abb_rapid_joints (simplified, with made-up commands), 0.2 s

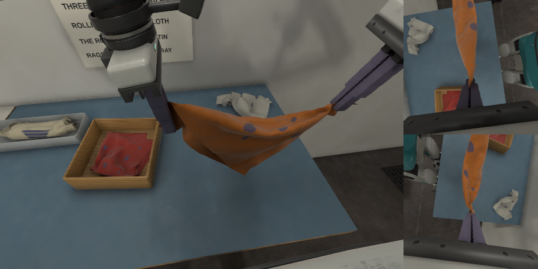R joints 120 80 -93 115 108 -100 -49, 381 -349 277, 14 13 -98, 99 -4 14, 3. L joints 106 21 -83 100 108 -91 -11, 398 8 259, -1 -14 -99, -100 4 0, 2. Torso joints 375. Base. Head -10 50. Camera 146 -14 520, 63 -11 -76, -18 -98 0
T_ROB_R: MoveAbsJ [120.2,79.6,-93.5,115.4,107.7,-99.9,-49.4], v10, fine, tool0;
T_ROB_R: g_MoveTo 2.6;
T_ROB_L: MoveAbsJ [105.5,20.9,-83.4,99.9,108.2,-91.2,-10.8], v10, fine, tool0;
T_ROB_L: g_MoveTo 2.0;
Set_torso [375.3];
Set_base [0.0,0.0,0.0];
Set_head [-10.1,49.9];

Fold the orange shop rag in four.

T_ROB_R: MoveAbsJ [120.2,79.6,-93.5,115.4,107.7,-99.9,-49.5], v10, fine, tool0;
T_ROB_R: g_MoveTo 4.0;
T_ROB_L: g_MoveTo 3.5;
Set_head [-10.2,49.9];
